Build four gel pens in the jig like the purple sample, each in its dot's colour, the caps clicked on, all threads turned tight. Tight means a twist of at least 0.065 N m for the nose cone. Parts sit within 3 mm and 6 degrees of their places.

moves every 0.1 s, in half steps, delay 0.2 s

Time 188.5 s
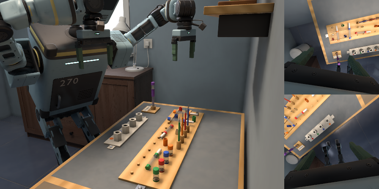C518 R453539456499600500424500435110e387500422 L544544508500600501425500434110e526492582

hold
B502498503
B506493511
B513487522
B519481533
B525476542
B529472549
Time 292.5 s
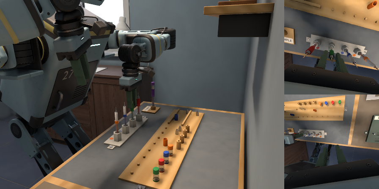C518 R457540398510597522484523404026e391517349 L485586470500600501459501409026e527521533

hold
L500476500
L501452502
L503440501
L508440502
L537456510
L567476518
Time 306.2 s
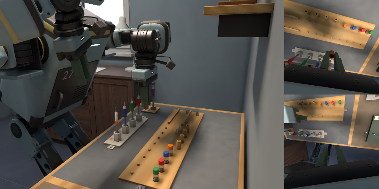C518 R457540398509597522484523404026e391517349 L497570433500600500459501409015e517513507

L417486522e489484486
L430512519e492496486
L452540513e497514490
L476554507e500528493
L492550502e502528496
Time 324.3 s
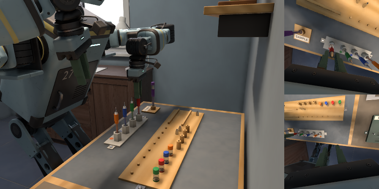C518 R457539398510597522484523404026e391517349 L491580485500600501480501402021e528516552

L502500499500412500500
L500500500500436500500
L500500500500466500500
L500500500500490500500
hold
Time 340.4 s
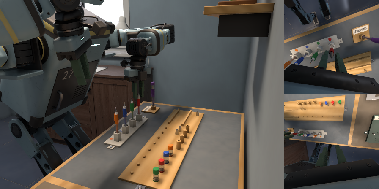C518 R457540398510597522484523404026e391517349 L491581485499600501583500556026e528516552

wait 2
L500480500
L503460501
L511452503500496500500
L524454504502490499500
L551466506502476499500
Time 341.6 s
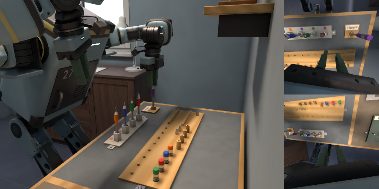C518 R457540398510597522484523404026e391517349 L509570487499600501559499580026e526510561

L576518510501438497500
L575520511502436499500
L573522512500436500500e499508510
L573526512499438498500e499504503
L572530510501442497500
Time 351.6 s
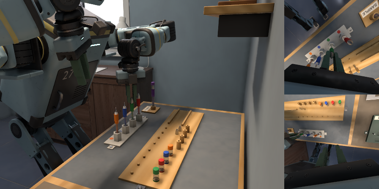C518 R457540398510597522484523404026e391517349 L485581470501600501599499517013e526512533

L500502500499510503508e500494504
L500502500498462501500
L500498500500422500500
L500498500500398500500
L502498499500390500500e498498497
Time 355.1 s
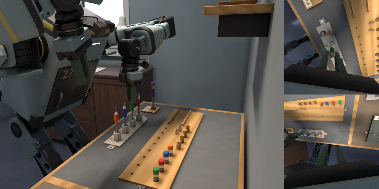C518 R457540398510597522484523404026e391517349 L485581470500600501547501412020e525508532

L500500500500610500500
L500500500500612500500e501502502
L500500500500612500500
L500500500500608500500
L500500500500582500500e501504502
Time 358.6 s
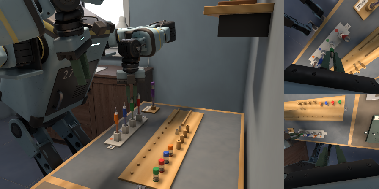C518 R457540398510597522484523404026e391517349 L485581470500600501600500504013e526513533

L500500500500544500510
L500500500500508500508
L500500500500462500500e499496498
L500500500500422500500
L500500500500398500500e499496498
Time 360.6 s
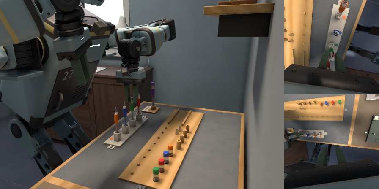C518 R457540398510597522484523404026e391517349 L485581470500600501405500531021e526510533

L501494497500388500500
L500498500500388500500e499496498
L500500500500388500500
L500500500500386500500e499490503
Re496492500 L502498499500386500500
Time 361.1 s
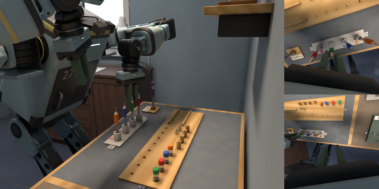C518 R457540398509597522484523404026e391517349 L485581470500600501427501432021e526510532

L500502500500386500500
L499504503500392500500e499498498
L502496499499410498500
L500500500500436500500
L500500500500466500500
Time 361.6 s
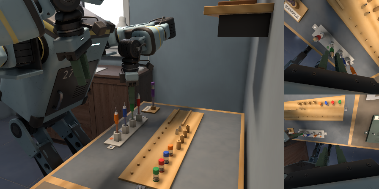C518 R457540398509597522484523404026e391517349 L485581470500600501525501403021e526508532

L500500500500490500500
hold
hold
L500500500500524500479
L500500500500552500500e500500500
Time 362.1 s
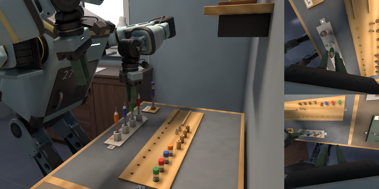C518 R457540398510597522484523404026e391517349 L485581470500600501553501415021e526508532

L500502500500580500500
L500502500500602500500e501500502
L500500500500610500500
L500502500500614500500
L500502500500614500500
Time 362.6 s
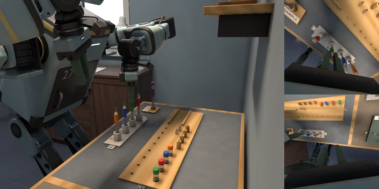C518 R457540398510597522484523404026e391517349 L485581470500600501499501400013e526508532

L500500500500612500500e501500502
L500500500500614500500
L500502500500612500500
L500502500500612500500e500502500
L500502500500612500500
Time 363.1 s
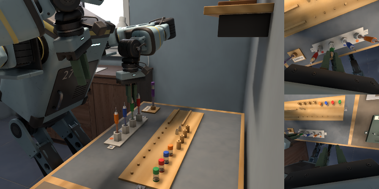C518 R457540398509597522484523404026e391517349 L485581470500600501411500454013e526510533

L499500498500614500500
L500500500500608500500e500500500
L500502500500580500500
L500502500500552500500
L500500500500540500500
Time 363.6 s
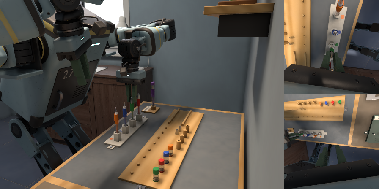C518 R457540398509597522484523404026e391517349 L485581470500600501417500555013e526510533

L500500500500538500500
L500500500500538500500
L500502500500542500500
L500502500500568500500
L500502500500596500500e500500500
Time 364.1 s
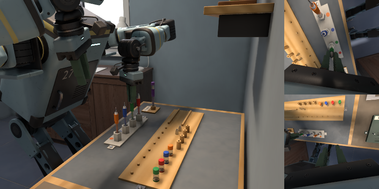C518 R457540398510597522484523404026e391517349 L485581470500600501448499585013e526511533

L500500500500610500500
L500500500500612500500
L500502500500614500500e500500500
L500502500500608500500
L500500500500582500500
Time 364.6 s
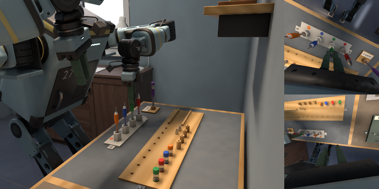C518 R457540398510597522484523404026e391517349 L485581470500600501532499595013e526512533

L500500500500552500500
L500500500500540500500
L500500500500538500500
L500500500500536500500
L500500500500542500500e500498500
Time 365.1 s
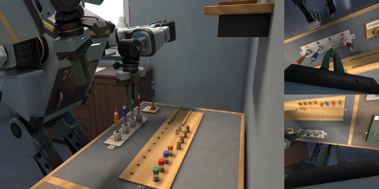C518 R457540398509597522484523404026e391517349 L485581470500600501586499552013e526512533

L500502500500568500500
L500502500500592500500e500498500
L500500500500586500500
L500500500500560500510
L500500500500510500508
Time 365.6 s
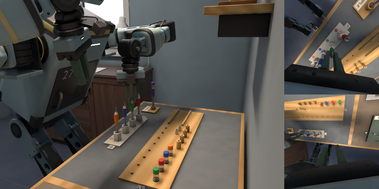C518 R457540398510597522484523404026e391517349 L485581470500600501600500497013e526512533

L500500500500462500500
L500500500500424500500e499498498
L500500500500400500500
L500500500500390500500e500496500
L500502500500388500500
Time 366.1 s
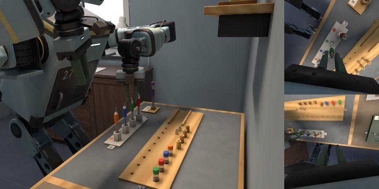C518 R457540398510597522484523404026e391517349 L485581470500600501600500502021e526513533

L500500500500388500500e499496498
L500500500500388500500
L500500500500386500500e499496498
L500500500500392500500
L500500500500420500500
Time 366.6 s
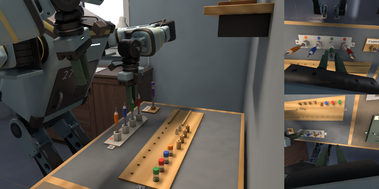C518 R457540398510597522484523404026e391517349 L485581470500600501547499588021e526512533

L500500500500448500500
L500500500500460500500e499496498
L500500500500462500500
L500500500500464500500
L500500500500460500500
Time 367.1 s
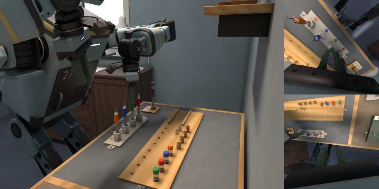C518 R457540398509597522484523404026e391517349 L485581470500600501479499598021e526512533

L500500500500432500500e499496498
L500500500500404500500
L500500500500390500500e499496498
L500500500500388500500
L498500501500390500500e499496498
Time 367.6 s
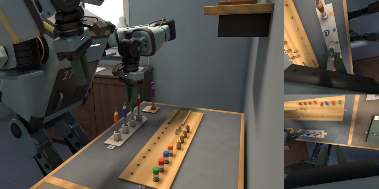C518 R457540398509597522484523404026e391517349 L485581470500600501429500570021e526511533

L500500500500388500500
L500500500500388500500e498494501
Re496492500 L500500500500388500500
L500500500500388500500e499496498
L498504501500388500500
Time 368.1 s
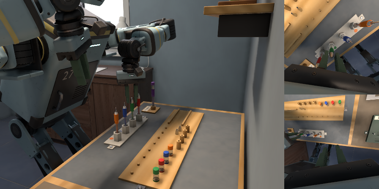C518 R457540398510597522484523404026e391517349 L485581470500600501404501471021e526510533

L501496497499388498500e500492500
L500500500498392501500
L500500500498412501500e498492501
L500498500500438500500
L500500500500466500500
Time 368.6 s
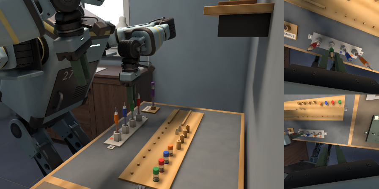C518 R457540398509597522484523404026e391518349 L485581470500600501468501405021e526510533

hold
hold
L500500500500524500479
L500500500500552500500
L500500500500580500500
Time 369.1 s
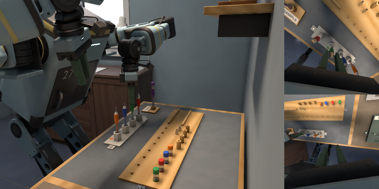C518 R457540398509597522484523404026e391517349 L485581470500600500508500400021e526508533

L500500500500600500500e499500498
L500500500500608500500
L500500500500612500500
L500500500500614500500e500502500
L500500500500608500500
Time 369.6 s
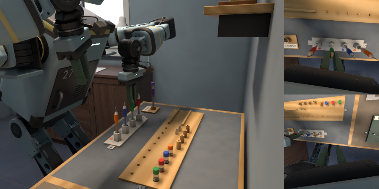C518 R457540398510597522484523404026e391517349 L485581470500600500436500423013e526509533

L500500500500582500500
L500500500500552500500
L500500500500540500500
L500500500500536500500
L500500500500536500500
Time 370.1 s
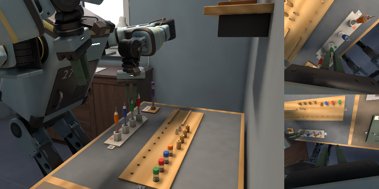C518 R457540398509597522484523404026e391517349 L485581470500600501400500497013e526511533

L500500500500542500500e499494498
L500500500500568500500
L499500498500596500500
L500500500500610500500
L500500500500608500500e500498500
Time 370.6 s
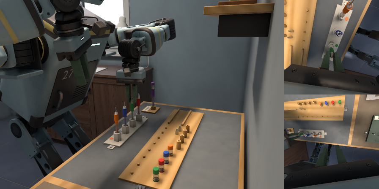C518 R457540398509597522484523404026e391517349 L485581470500600501409499541013e526511533

L500500500500580500500
L500500500500486500500
hold
hold
hold
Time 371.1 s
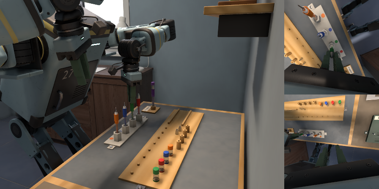C518 R457540398510597522484523404026e391517349 L485581470500600501450499586013e526511533

hold
L500500500500516500500
L500500500500530500500
L500500500500534500500
L500500500500530500500
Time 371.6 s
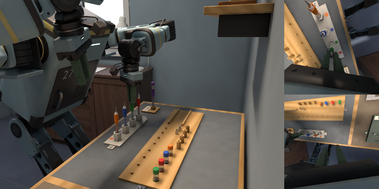C518 R457540398510597522484523404026e391517349 L485581470500600501451499587013e526512533

L500500500500518500500
hold
hold
L500500500500514500500
L500500500500526500500
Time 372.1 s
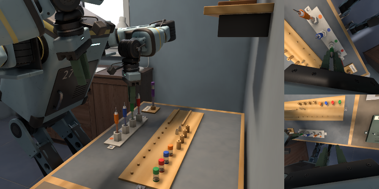C518 R457540398510597522484523404026e391517349 L485581470500600501467499595013e526512533

L500500500500530500500
L500500500500532500500
L500500500500532500500
L500500500500530500500
L500500500500530500500e499496498
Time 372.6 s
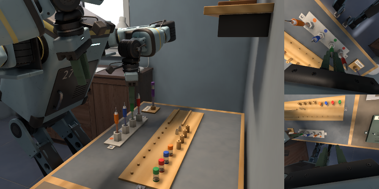C518 R457540398510597522484523404026e391517349 L485581470500600501492499600013e526513533

L500500500500532500500
L500500500500532500500
L500500500500528500500
L500500500500516500500
L500500500500506500500
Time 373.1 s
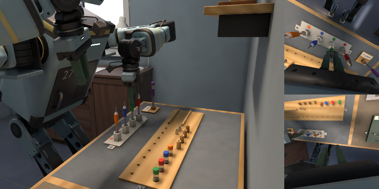C518 R457540398509597522484523404026e391517349 L485581470500600501519499598013e526512533

hold
hold
L500500500500522500500
L500500500500548500500
L500500500501574502500e500496500
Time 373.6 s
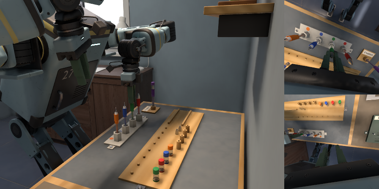C518 R457540398510597522484523404026e391517349 L485581470500600501529499596013e526513533

L500500500501596502500
L498500501500606500500
L498500501498602501500e499498503
L500500500500500500500
hold
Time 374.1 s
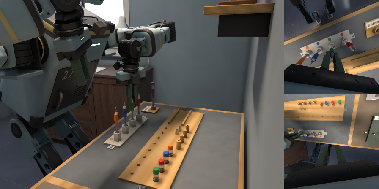C518 R457540398509597522484523404026e391517349 L485581470500600501590499545013e526513533

hold
hold
hold
L500500500500502500500
L500500500500514500500
L500500500500526500500
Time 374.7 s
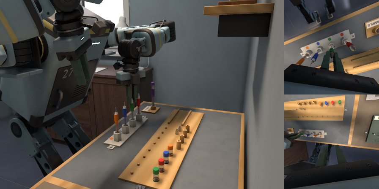C518 R457540398509597522484523404026e391516349 L485581470500600501585499553013e526513533

L500500500500530500500
L500500500500530500500
L500500500500518500500
L500500500500506500500
L500500500500502500500
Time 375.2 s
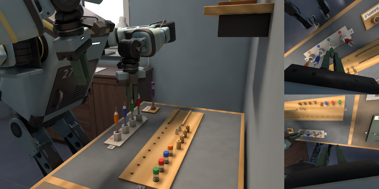C518 R457540398510597522484523404026e391516349 L485581470500600501595499532013e526513533

hold
L500500500500500500513
hold
hold
hold
hold
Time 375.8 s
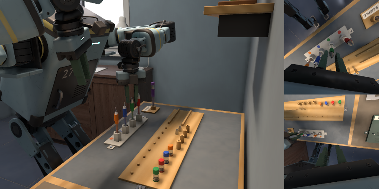C518 R457540398510597522484523404026e391516349 L485581470500600501595499531026e526513533

hold
L500480500
L502460499
L508454498500498500500
L520460495500490500500
L544474487500474500500e500478516
L566490481500456500500
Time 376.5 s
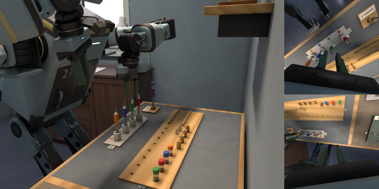C518 R457540398510597522484523404026e391516349 L486574469500600501595499531026e526510534

L572502480500446500500
L569512479500440500500
L566516481500436500500
L561520481499436498500e501508497
L560524482499436498500e499506491
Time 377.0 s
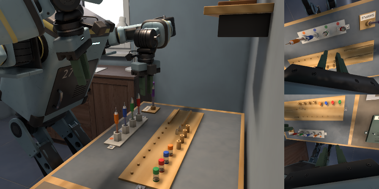C518 R457540398510597522484523404026e391516349 L502572465500600501574499567026e526508537

L557526482499436498500
L555532483500434500500
L555536483500436500500
L555544483499438498500
L555552483499442498500e497522480
